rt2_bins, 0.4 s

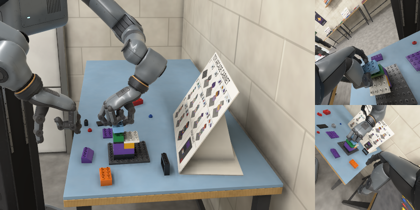R 418 -328 193, 0 0 -100, 64 76 0, 52, tips 17 0 124, 28 93 125, 6 44 75, -13 40 67. L 440 -86 110, -1 1 -100, 71 71 0, 14, tips 16 -25 108, 26 -66 109, 6 -45 63, -14 -43 56. Base. Camera 954 -977 617, -36 85 -39, 92 40 2

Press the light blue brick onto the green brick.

0 128 128 128 128 128 128 115 128 128 128 128 128 128 128 128 128 128 128 128 127 130 122 127 129 121 254 128 128 128 128 128 128 128 128 128 128 128 128 128 128 128
